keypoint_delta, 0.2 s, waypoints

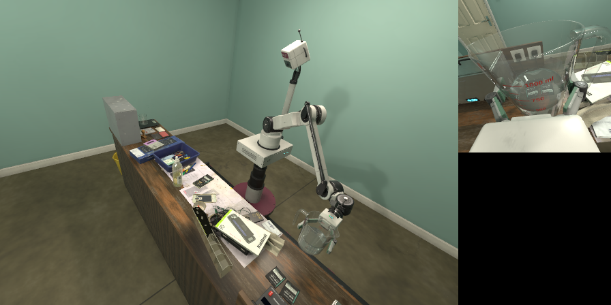R 417 682 474, -76 22 -61, -62 0 78, 118. Base. Camera 902, 6 53 84, 99 -10 0

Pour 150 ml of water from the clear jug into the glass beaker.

R465473552472499529517497485 B500500500
